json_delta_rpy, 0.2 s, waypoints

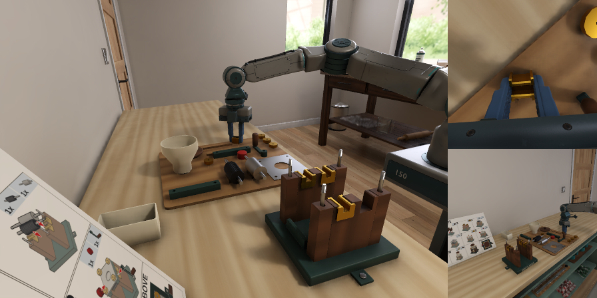R 545 -427 24, 0 0 -100, -78 62 0, 26. Base. Camera 824 374 342, -25 -89 -39, -95 30 -6

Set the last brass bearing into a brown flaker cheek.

{"arm": {"position": {"x": 0.0, "y": 0.0, "z": 2.0}, "rotation": {"roll": 0.3, "pitch": 0.1, "yaw": -0.3}, "grip": 0.14}}
